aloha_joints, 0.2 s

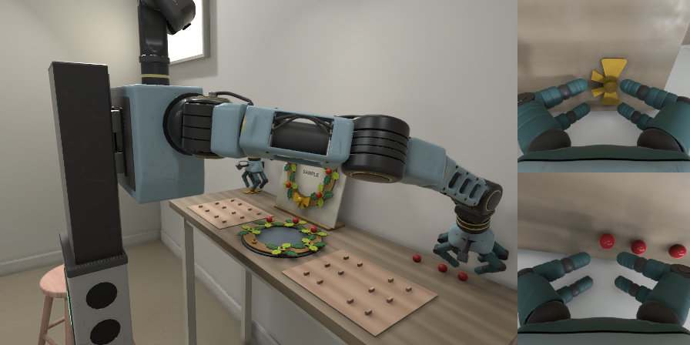R joints 85 56 -110 55 -67 45 67, 626 -464 24, 42 11 -90, -25 97 0, 29, tips 19 -23 109, 19 23 109, -19 22 109, -19 -22 109. L joints 83 40 -105 45 -80 73 92, 593 396 12, 1 0 -100, 3 100 0, 36, tips 19 26 110, 19 -26 111, -19 -26 110, -19 26 111. Torso joints 686. Base. Camera -178 -749 397, 56 80 -22, 82 -57 1
[1.457, 0.699, -1.826, 0.787, -1.393, 1.268, 1.610, 0.32, 0.019, 0.026, 0.110, 0.019, -0.026, 0.111, -0.019, -0.026, 0.110, -0.019, 0.026, 0.111, 1.486, 0.971, -1.913, 0.952, -1.175, 0.782, 1.166, 0.26, 0.019, -0.023, 0.109, 0.019, 0.023, 0.109, -0.019, 0.022, 0.109, -0.019, -0.022, 0.109, 0.686, 0.000, 0.000, 0.000]

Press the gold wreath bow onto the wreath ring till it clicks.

[1.457, 0.700, -1.826, 0.788, -1.394, 1.268, 1.611, 0.32, 0.019, 0.026, 0.110, 0.019, -0.026, 0.110, -0.019, -0.026, 0.111, -0.019, 0.027, 0.110, 1.481, 0.967, -1.915, 0.952, -1.178, 0.772, 1.169, 0.26, 0.019, -0.022, 0.109, 0.019, 0.023, 0.109, -0.019, 0.022, 0.109, -0.019, -0.023, 0.109, 0.686, 0.000, 0.000, 0.000]
